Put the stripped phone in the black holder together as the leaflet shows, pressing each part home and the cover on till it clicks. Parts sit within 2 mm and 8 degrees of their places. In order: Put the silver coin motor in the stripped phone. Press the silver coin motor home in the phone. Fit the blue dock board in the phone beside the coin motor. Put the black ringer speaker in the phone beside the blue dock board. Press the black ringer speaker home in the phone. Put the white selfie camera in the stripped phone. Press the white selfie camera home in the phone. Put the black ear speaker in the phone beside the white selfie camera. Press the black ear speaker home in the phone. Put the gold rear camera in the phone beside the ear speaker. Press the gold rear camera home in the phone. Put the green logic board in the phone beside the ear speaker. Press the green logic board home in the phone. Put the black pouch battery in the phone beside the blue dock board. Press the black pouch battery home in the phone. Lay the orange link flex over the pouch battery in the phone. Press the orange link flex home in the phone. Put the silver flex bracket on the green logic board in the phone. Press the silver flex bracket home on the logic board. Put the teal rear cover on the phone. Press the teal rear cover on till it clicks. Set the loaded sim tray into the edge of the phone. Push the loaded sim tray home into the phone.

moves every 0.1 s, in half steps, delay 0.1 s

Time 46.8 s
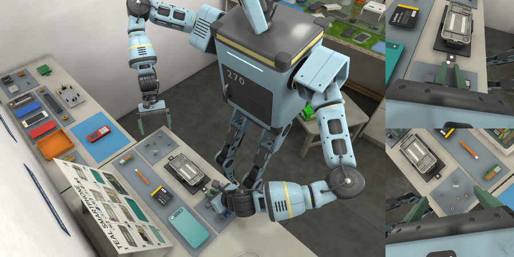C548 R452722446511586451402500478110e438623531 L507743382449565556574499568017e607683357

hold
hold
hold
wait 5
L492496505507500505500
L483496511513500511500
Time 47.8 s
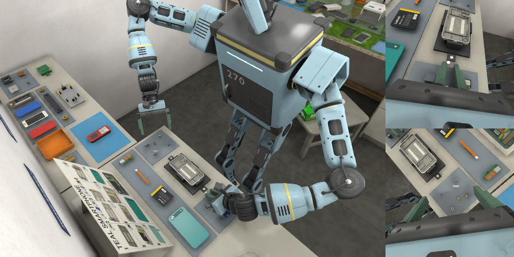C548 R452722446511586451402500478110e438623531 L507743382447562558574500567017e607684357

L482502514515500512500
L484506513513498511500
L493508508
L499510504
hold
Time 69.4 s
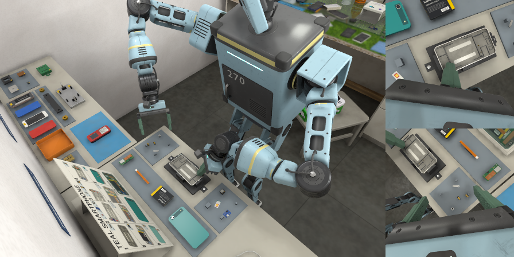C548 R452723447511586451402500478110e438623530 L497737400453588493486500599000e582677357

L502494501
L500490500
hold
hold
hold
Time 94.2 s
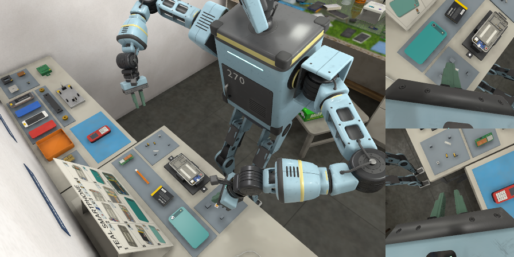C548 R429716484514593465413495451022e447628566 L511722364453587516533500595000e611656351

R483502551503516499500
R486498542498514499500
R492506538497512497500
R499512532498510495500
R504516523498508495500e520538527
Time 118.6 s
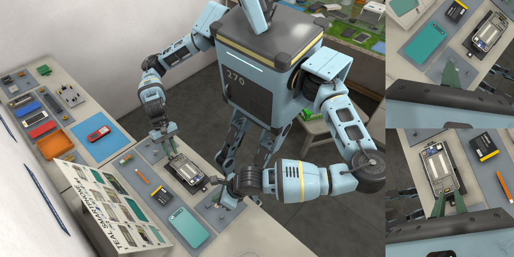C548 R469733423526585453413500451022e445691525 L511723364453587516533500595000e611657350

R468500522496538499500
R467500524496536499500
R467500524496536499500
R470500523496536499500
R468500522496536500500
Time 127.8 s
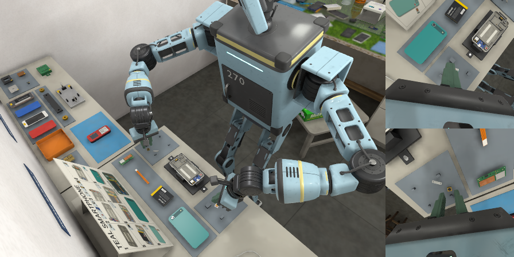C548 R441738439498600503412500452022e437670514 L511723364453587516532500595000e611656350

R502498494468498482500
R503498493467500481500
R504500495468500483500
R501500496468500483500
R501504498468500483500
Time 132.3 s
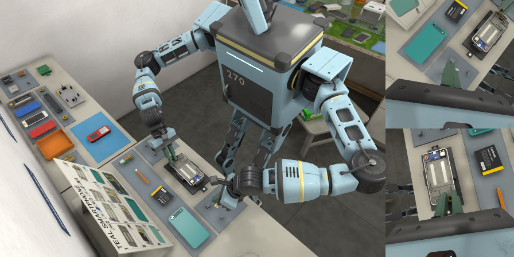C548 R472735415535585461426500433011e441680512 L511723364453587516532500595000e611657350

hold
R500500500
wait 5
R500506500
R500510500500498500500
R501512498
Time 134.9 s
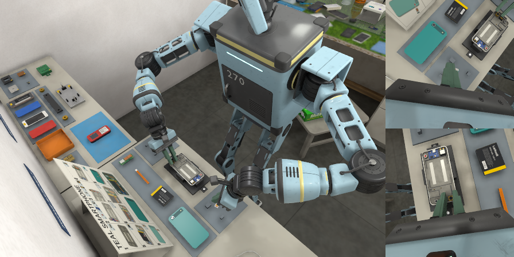C548 R472736415535585462427500432006e441680512 L511723364453587516532500595000e611657350

hold
R500502500
R499508502
R499514502
R500516500
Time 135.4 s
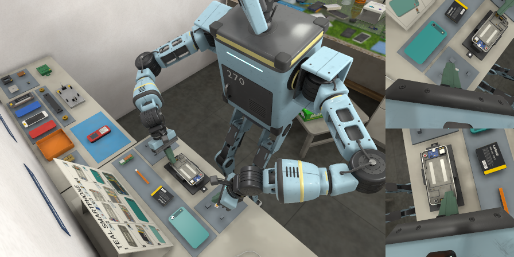C548 R472737415535585462427500432000e441681512 L511723364453587516532500595000e611657350

R500518500
R500522500
R500524500
hold
hold
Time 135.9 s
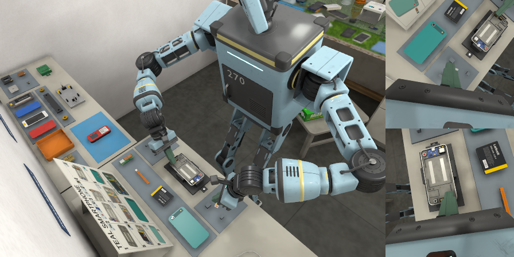C548 R472738415536585461427499432000e441681513 L511723365453587516532500595000e610657350

R500506500
R500494500
R500490500
hold
hold
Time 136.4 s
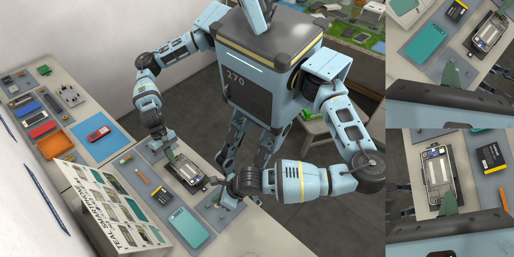C548 R472736415535585462427500432000e441681512 L511723364453587516532500595000e611657350

hold
R493488502500502500535
R484476503500506500500
R470480506498518499500
R459494508498530499500
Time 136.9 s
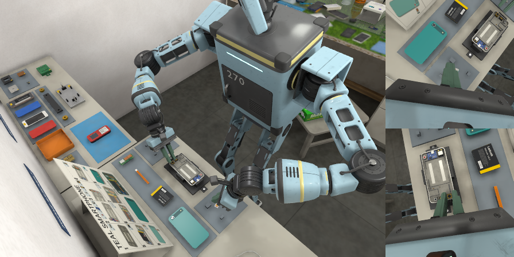C548 R468733416533585459422500437028e440679515 L511723364453587516532500595000e611657350

R456500509500536500500
R455500506500536500500e495490526
R455500506498536499500
R454500508498538499500
R456502509498538499500
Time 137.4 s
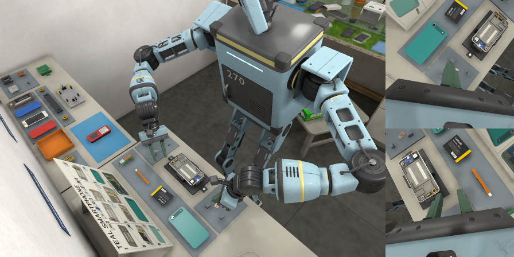C548 R456733418517585450406500467035e439678522 L511723364453587516532500595000e611656350

R454500508498536499500
R454500508498536499500
R454500508500536500500
R456500509500536500500
R454500508497536501500
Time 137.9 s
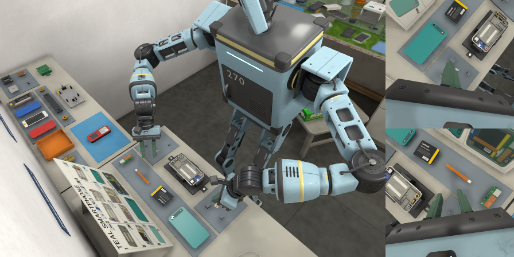C548 R443733420500584446400500501035e439678526 L511723364453587516532500595000e611656350

R455500511497536501500
R455500511500538500500
R454500508500538500500
R454500508497536501500
R455500511497536501500
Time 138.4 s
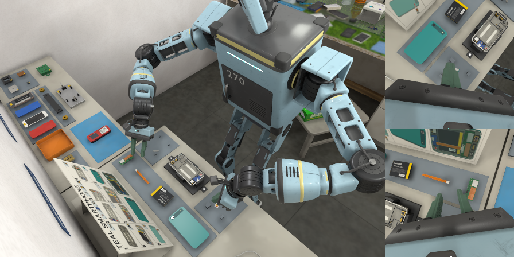C548 R431733422481583448406500535035e439680528 L511723364453587516532500595000e611656350

R455500511498536499500
R456500509500536500500e499500491
R458504510499536502500e501500487
R467516507499536502500
R481530506499534502500
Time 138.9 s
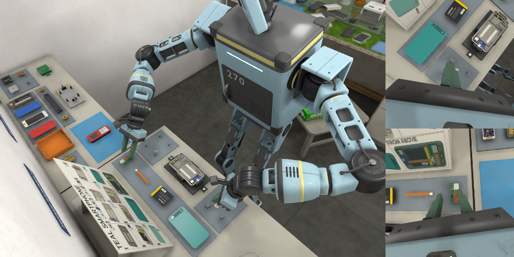C548 R419734424464583457424501565035e440681525 L511723364453587516532500595000e611656350

R492532503500522500500
R497522501500510500500
R500510500
hold
R500502500500500500500
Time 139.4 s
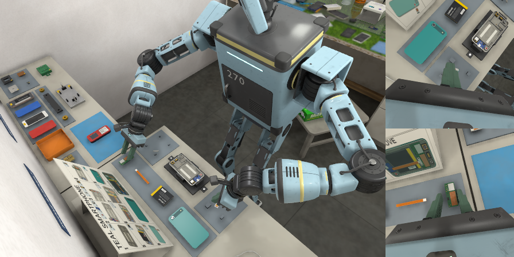C548 R418739425459583461432501573035e441684523 L511723364453587516532500595000e611656350

hold
hold
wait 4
R501510503
R500520504
R500520504
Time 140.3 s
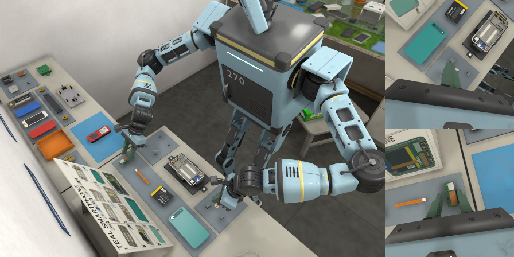C548 R419741425459583461432500573035e442685523 L511723364453587516532500595000e611656350

R500512500
R500506500
hold
hold
R500500500500500500489
hold
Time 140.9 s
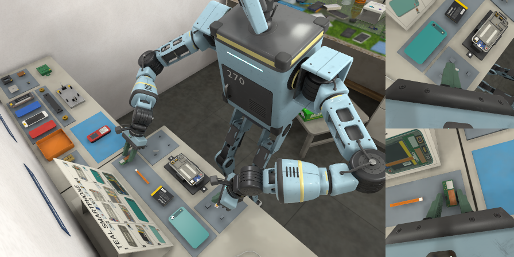C548 R419743426460583461432501573035e442686523 L511723364453587516532500595000e611656350

hold
hold
R500498500
R500484500500500500497
R504464500
R527452495
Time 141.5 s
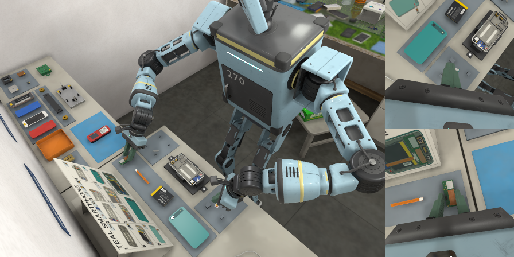C548 R419741426459583461432501573027e441685524 L511723364453587516532500595000e611656350

R555452491
R580470487
R596490485e506512472
R603502483e512518464
R603502483e516522459
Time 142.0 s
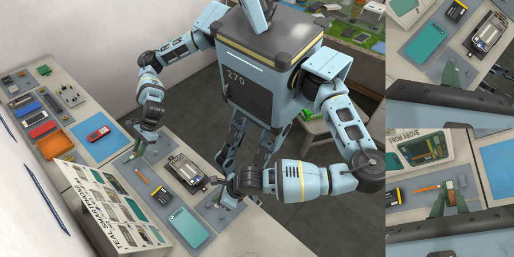C548 R438733423460583461432501573027e442686518 L511723365453587516532500595000e611657350

R604502484e520526454
R603504483500502500500e524528449
R601502483
R601500483e525512439
R589504487e515492437
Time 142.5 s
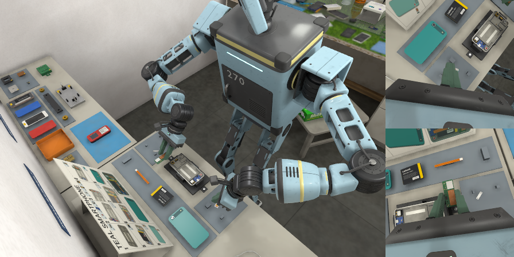C548 R466733419459583461432501574027e449692504 L511723364453587516532500595000e611656350

R568504489e508478445
R539514493e503482465
R511518498500500500500e499488487
hold
R500502500
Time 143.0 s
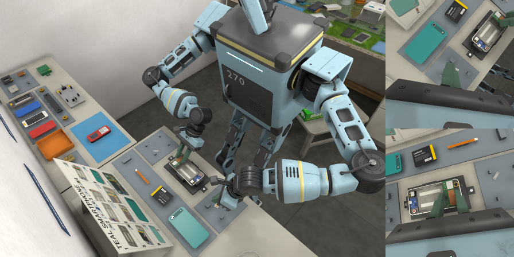C548 R479736417459583462432501574027e450689496 L511723364453587516532500595000e611657350

hold
hold
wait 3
R501506498
R501512498
R501514498
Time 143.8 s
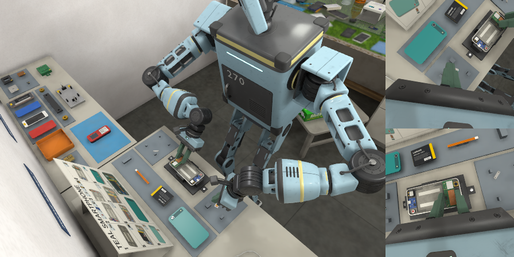C548 R479737417459583461432501574027e450689496 L511723364453587516532500595000e611657350

R498510499
hold
hold
R500502500502500501503
hold
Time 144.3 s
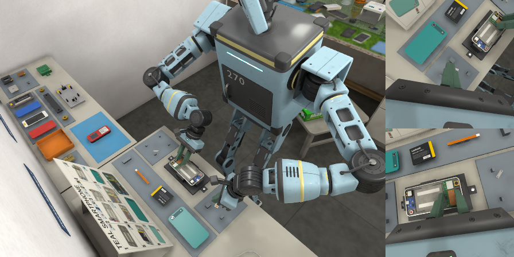C548 R479738417459583462432501574027e450690496 L511723364453587516532500595000e611657350

hold
R500496500
R500490500
R500490500
hold
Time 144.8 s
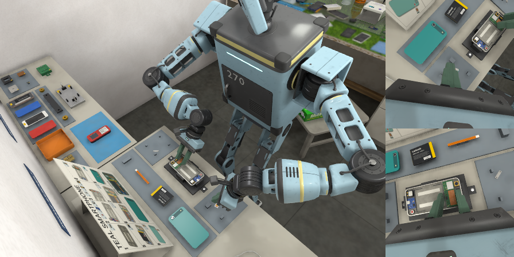C548 R479736417459583462432500574030e450689496 L511723364453587516532500595000e611657350

hold
hold
R500500500500500500471
hold
hold
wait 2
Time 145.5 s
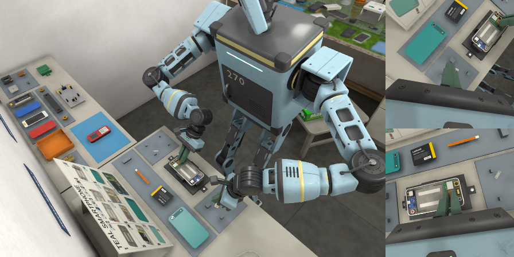C548 R479736417459583462432500574000e450689496 L511723364453587516532500595000e611657350

hold
R494502498
R487502495
R485506494
R491510495
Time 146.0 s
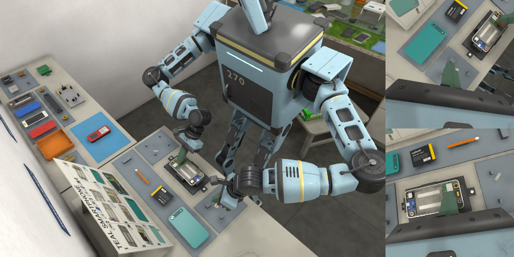C548 R477737416459583462432500574000e450689496 L511723364453587516532500595000e611657350

R497510497
hold
hold
R500506500501500498500
hold
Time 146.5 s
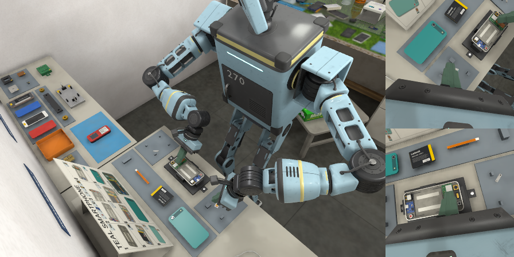C548 R477737416459583462432500574000e450689496 L511723365453587516532500595000e611657350

hold
R500486500 L479502505500490500540
R500466500 L459506512502478501540
R493454502500492500500 L447510516501470503540
R488460508500484500500 L443510515501466503540
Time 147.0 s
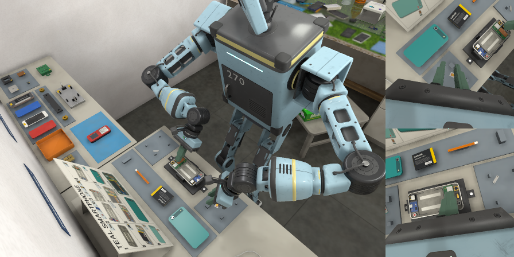C548 R476732416460583461431500572000e448686497 L503724366451586510519500598036e604658350

R479470516501476498500 L442510517499464502540
R469482520503470499500 L442510517499464504534
R464490523503466499500e468464563 L442510517500464504500e437514508
R466494523503466499500 L444512517501464503500
R463494524503466499500 L444510517499464502500
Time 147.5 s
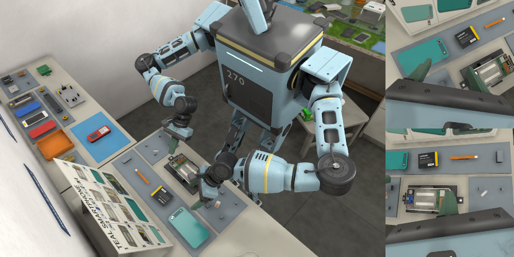C548 R468727421473584453413500550000e440678511 L488727370448585492485500599085e587662352

R463496524503466497500 L445512515499464502500
R465494525503468499500 L443510515499464502500
R465494525503468499500 L444510517499464502500
R465494525503466499500 L444510517499464504500
R463494524503466499500 L445510515499464504500e428514539
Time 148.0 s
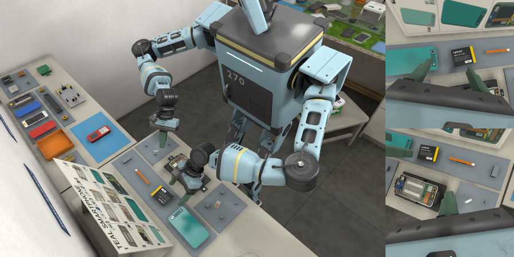C548 R458725428489585449402500520000e436670528 L472730375453584474452500588085e567669360

R464496527503466499500 L445510515499464502500e427510545
R465496525502466501500 L448512514499464502500
R465496525502466501500 L459522512499466502500
R467496526503466499500e500476528 L473532509497468501500
R470494523502470501500 L486528503497478501500
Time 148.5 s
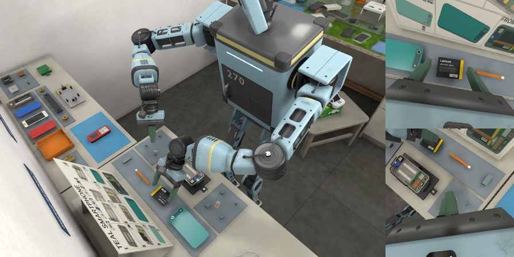C548 R448724435506586450401500489000e436664538 L460735378463583459426501567085e550673373

R477494517500476500500 L497522501499490502500
R488500508 L503512499
R497500501500496500500
R500500500 L500500500500500500500
hold
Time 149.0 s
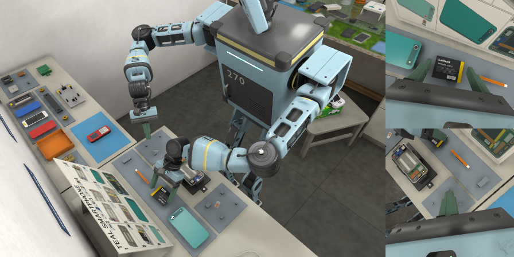C548 R445723437511586450403500478000e436663541 L460738378465583457423500564085e548675375

hold
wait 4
L500508500500504500500
L500516500500506500500
L501518498
L499512497500502500500
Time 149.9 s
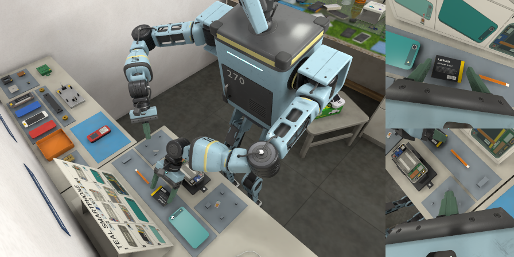C548 R445723437511586450402500478000e436663541 L460741378464583458425500566085e549676375

hold
hold
hold
L500500500500500500489
hold
hold
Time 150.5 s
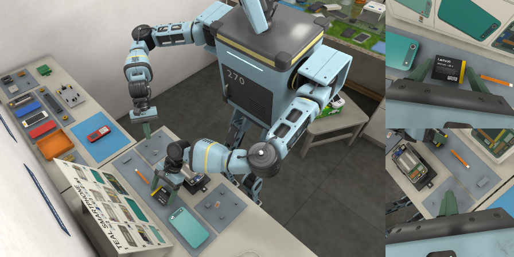C548 R445723437511586450402500478000e436663541 L459742378463583458425500566077e549677375

hold
L500492500
L500476500
L511462511
L529458530500504500500
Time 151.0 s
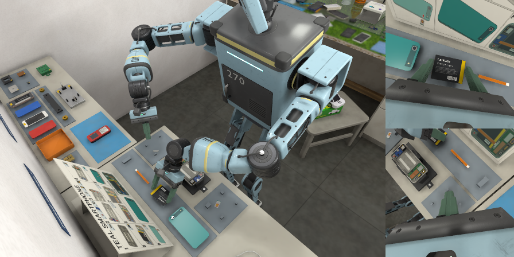C548 R445723437511586450402500478000e436663541 L460737379463583458425500566076e550675373

L547468550500506500500
L560484561500506500500e521496478
L568498569500506500500e519502484
L567502570500506500500
L563502565501506498500
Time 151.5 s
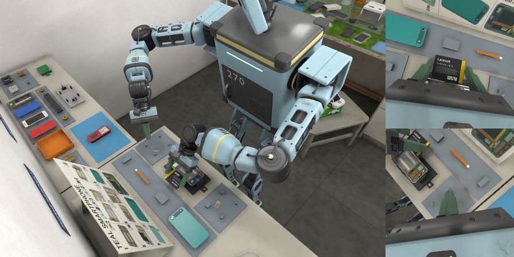C548 R445723437511586450402500478000e436663541 L476732395460583460429500571076e555674368

L554504555501506498500
L535504537500504500500
L518512520500502500500
L506514507
hold
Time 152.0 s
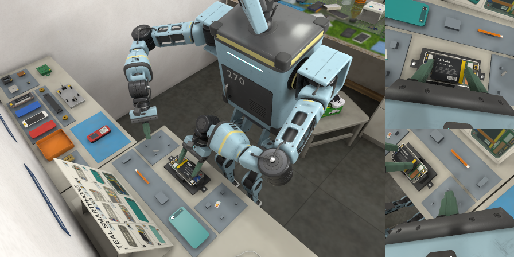C548 R445723437511586450402500478000e436663541 L485735404459583462432500573076e557677368

hold
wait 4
L503506499
L503512497500502500500
L501512498
L500508500
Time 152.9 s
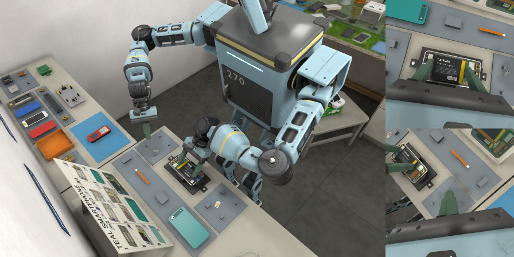C548 R445723437511586450402500478000e436663541 L485736404459583462432501574076e557678368

hold
L502504501
hold
hold
L500504500501500498504
hold
